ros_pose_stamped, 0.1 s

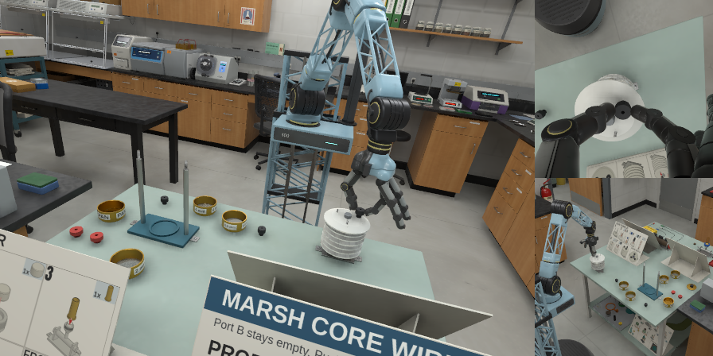R 656 272 171, 1 -1 -100, 36 93 0, 22, tips 0 -25 175, 30 119 162, 0 20 177, -30 118 162. Base. Camera 1526 151 619, -89 -17 -43, -24 96 11
pose: {position: {x: 0.6556, y: 0.2721, z: 0.1712}, orientation: {x: 0.183, y: 0.983, z: -0.003, w: 0.005}}
gripper: {position: 0.0216}
thumb: {thumb_x: 0.0000, thumb_y: -0.0248, thumb_z: 0.1753}
index: {index_x: 0.0303, index_y: 0.1188, index_z: 0.1617}
middle: {middle_x: 0.0000, middle_y: 0.0201, middle_z: 0.1767}
ring: {ring_x: -0.0303, ring_y: 0.1181, ring_z: 0.1622}
base: {forward: 0.0000, left: 0.0000, turn_left: 0.000}

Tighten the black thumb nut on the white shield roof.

pose: {position: {x: 0.6563, y: 0.2718, z: 0.1709}, orientation: {x: 0.140, y: 0.990, z: 0.000, w: 0.001}}
gripper: {position: 0.0052}
thumb: {thumb_x: 0.0000, thumb_y: -0.0138, thumb_z: 0.1713}
index: {index_x: 0.0303, index_y: 0.1108, index_z: 0.1677}
middle: {middle_x: 0.0000, middle_y: 0.0061, middle_z: 0.1717}
ring: {ring_x: -0.0303, ring_y: 0.1101, ring_z: 0.1682}
base: {forward: -0.0001, left: 0.0000, turn_left: 0.000}
